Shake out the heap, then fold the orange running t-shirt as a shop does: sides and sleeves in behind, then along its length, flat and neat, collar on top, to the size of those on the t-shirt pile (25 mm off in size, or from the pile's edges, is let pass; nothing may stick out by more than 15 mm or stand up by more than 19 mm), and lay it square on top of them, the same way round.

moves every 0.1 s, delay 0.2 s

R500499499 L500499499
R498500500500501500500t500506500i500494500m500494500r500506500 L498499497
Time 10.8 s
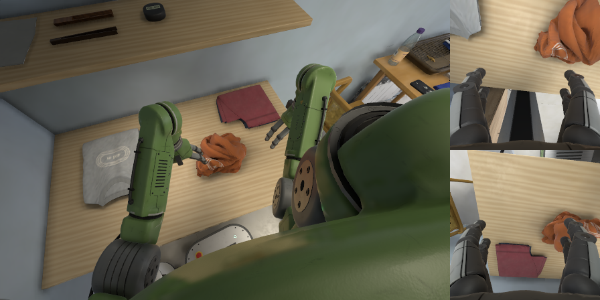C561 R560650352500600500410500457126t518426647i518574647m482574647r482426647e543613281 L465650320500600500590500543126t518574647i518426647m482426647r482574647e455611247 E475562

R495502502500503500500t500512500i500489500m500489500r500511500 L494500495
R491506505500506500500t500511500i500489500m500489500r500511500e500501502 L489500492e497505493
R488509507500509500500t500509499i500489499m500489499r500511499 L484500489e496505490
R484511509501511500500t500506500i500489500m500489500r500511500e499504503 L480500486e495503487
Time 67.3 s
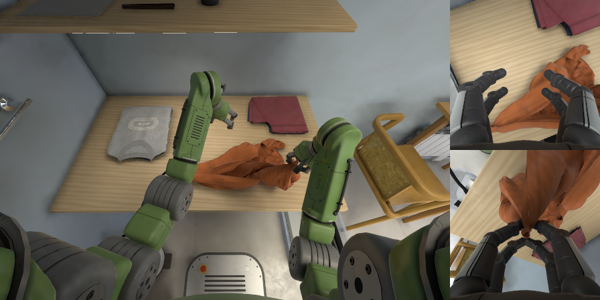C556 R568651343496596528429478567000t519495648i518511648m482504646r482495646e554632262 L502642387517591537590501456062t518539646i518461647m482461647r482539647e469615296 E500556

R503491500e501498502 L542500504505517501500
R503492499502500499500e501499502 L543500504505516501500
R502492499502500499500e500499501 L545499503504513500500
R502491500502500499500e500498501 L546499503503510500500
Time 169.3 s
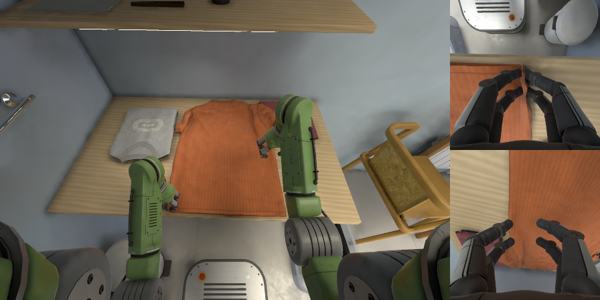C554 R546647359500598521402504483038t518473646i518527646m482527646r482473646e550616275 L447681320500600500400500505000t518503647i518488648m482491648r482507648e453638245 E500554

L509499502500503500500 B504498518
L509500502500504500500 B505497519
L510499501500504500500 B505497520
L511499501501504499500 B505497521
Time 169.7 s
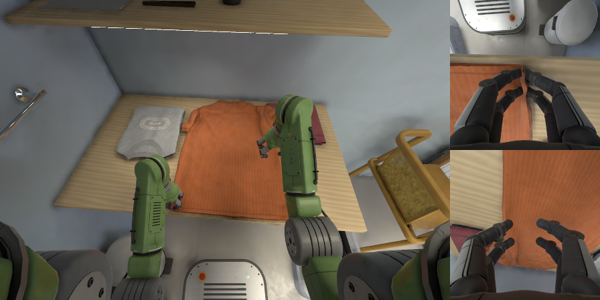C554 R546647359500598521402504483038t518473646i518527646m482527646r482473646e550616276 L451681321500600499400500509000t518503647i518488648m482491648r482507648e453638247 E500554

L511499501501504499500 B505498522
L511500501500505500500 B506498523
L511500501500505500500 B506497524
L512500501500505500500 B506497524
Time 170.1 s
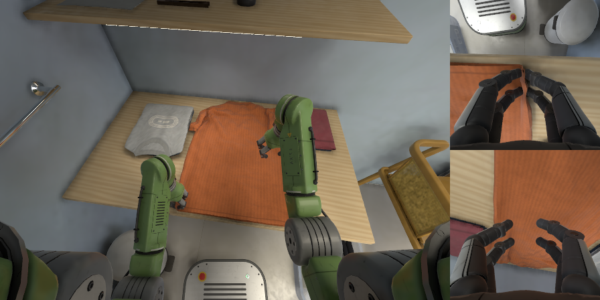C554 R546647359500598521402504483038t518473646i518527646m482527646r482473646e549616276 L456681321500600500401500515000t518503647i518488648m482491648r482507648e452638247 E500554

L513499501500504500500 B506497524
L513499500500504500500 B506497525
L512499500500505499500 B506497525
L512500500500505499500 B506497525
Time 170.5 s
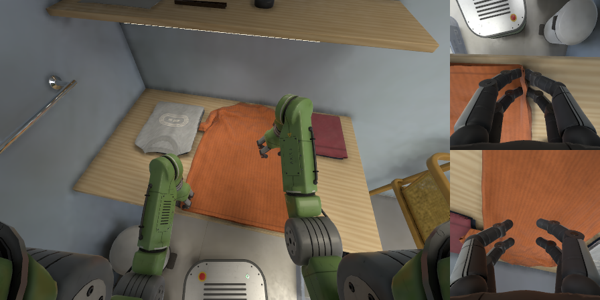C554 R546647359500598521402504483038t518473646i518527646m482527646r482473646e549616276 L461681322500600500402500522000t518504647i518488648m482491648r482507648e452638248 E500554

L512499500500505500500 B506497525
L513500499500505500500 B506497525
L513499499500505500500 B506497525
L512500499500505500500 B505497524
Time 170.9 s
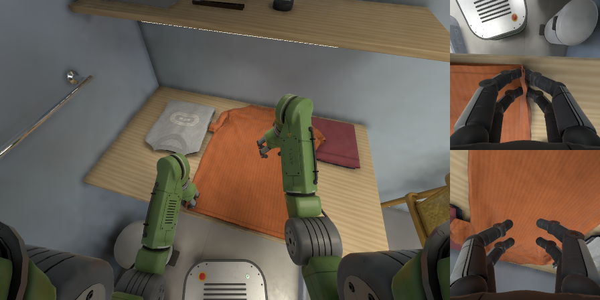C554 R546647359500598521402504483038t518473646i518527646m482527646r482473646e550616276 L466681322500600499404500529000t518503647i518488648m482491648r482507648e453638249 E500554

L512499499500505500500 B505497524
L511499498500504499500 B506497523
L511499498501504499500 B506497523
L511500499500504500500 B505497521
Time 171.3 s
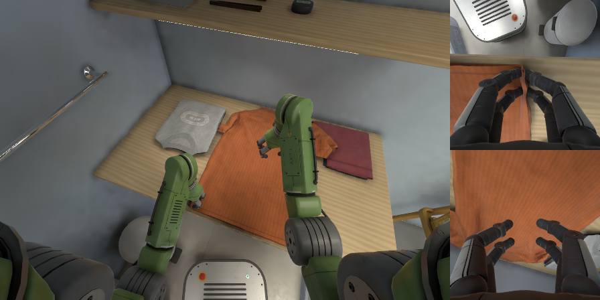C554 R546647359500598521402504483038t518473646i518527646m482527646r482473646e549616276 L472681322500600499407500536000t518503647i518488648m482491648r482507648e453638251 E500554

L510500499500504500500 B505498520
L509499498500504500500 B505498519
L509499498500504500500 B504498519
L508499498500503500500 B504498518
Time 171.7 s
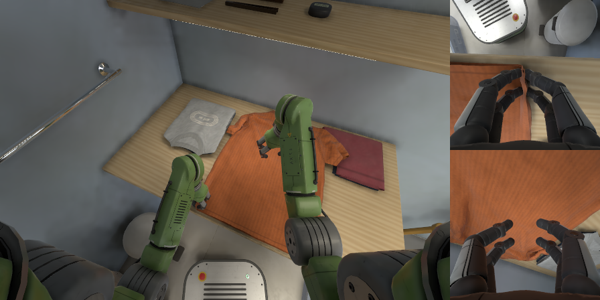C554 R546647359500598521402504483038t518473646i518527646m482527646r482473646e549616276 L476681322500600500409500541000t518503647i518488648m482491648r482507648e453638251 E500554

L508500498500503499500 B504498516
L507500498500503499500 B503498514
L506500498500502500500 B503498513
L506499498501502500500 B503499511
